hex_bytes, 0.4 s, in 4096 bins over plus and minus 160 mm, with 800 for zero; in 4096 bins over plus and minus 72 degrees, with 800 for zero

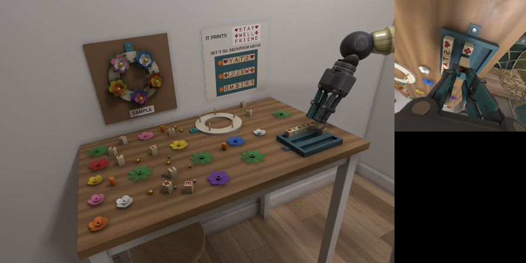R 362 363 739, -46 86 -19, 38 0 -92, 19. Base. Camera 1235, -4 46 89, 100 9 0

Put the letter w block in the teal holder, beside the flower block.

7FD7FF81F800800800E69800800800
